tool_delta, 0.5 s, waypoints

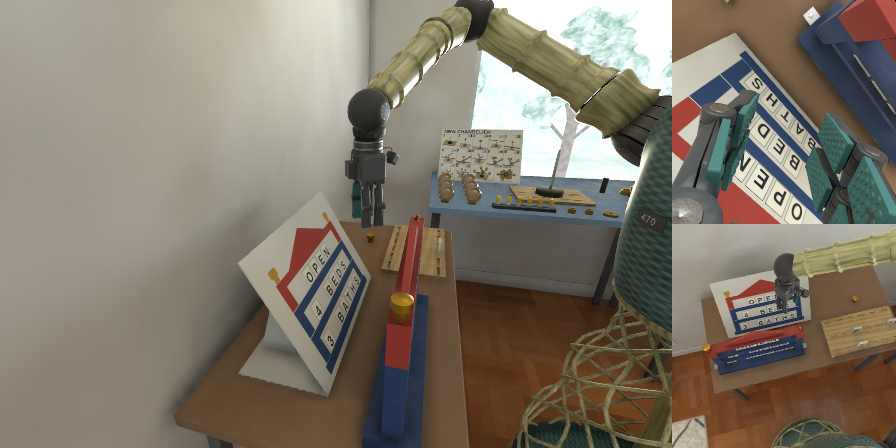R 68 273 701, 1 100 0, 28 0 -96, 51. Camera 515, -1 39 92, 100 2 0

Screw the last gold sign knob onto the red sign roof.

R567335590500500442500
